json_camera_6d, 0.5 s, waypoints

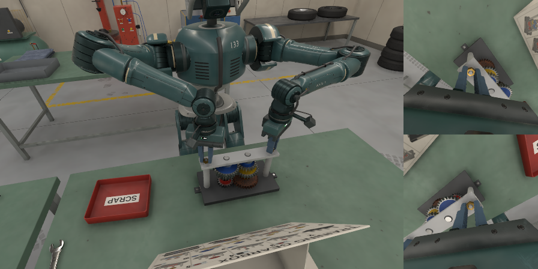R 14 78 676, 3 78 62, -98 -10 17, 16. L 239 45 707, 2 78 62, -67 48 -57, 16. Base. Camera 1443, -3 -78 -62
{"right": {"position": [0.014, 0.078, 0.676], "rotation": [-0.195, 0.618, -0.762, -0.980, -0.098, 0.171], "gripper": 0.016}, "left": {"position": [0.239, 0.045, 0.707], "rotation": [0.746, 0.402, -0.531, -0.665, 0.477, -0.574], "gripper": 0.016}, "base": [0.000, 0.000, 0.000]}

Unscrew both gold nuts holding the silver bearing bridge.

{"right": {"position": [0.015, 0.078, 0.676], "rotation": [0.759, 0.389, -0.522, -0.651, 0.488, -0.581], "gripper": 0.009}, "left": {"position": [0.240, 0.045, 0.707], "rotation": [0.962, -0.184, 0.201, 0.272, 0.596, -0.755], "gripper": 0.009}, "base": [0.000, 0.000, 0.000]}
